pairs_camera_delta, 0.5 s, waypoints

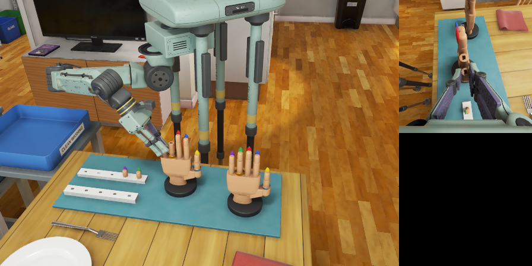R -115 42 1118, 62 74 26, -32 53 -78, 15. Base. Camera 1622, -3 -83 -55

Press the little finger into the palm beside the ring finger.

position x=+1 y=+14 z=+10 rotation rx=+0.1 ry=-0.4 rz=-0.1 grip=-15 | base forward=+0 left=+0 turn_left=+0.0
